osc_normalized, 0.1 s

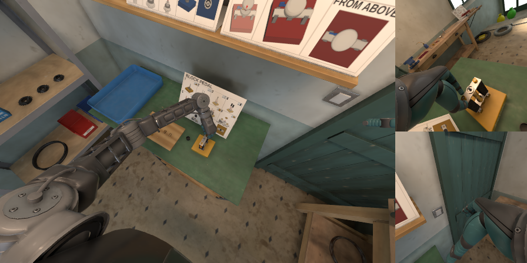R 539 -258 612, 49 29 -82, 50 -87 0, 96, tips 15 -12 123, 21 106 124, 4 106 125, -13 107 122. L 519 149 139, -1 0 -100, 47 88 0, 8, tips 15 -31 124, 16 -63 125, 7 -44 70, -10 -41 64. Base. Head 31 64. Camera 213 32 846, 38 22 -90, 51 -86 0

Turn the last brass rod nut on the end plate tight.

[0.000, 0.000, 0.000, 0.000, 0.000, 0.000, -1.00, 0.000, 0.000, 0.000, 0.000, 0.000, 0.000, 0.000, 0.000, 0.000, 0.000, 0.000, 0.000, 0.000, 0.000, 0.000, 0.000, 0.000, 0.000, 0.84, 0.000, 0.000, 0.000, 0.000, 0.000, 0.000, 0.000, 0.006, 0.001, 0.000, 0.000, 0.000, 0.000, 0.000, 0.000, 0.000, 0.000]
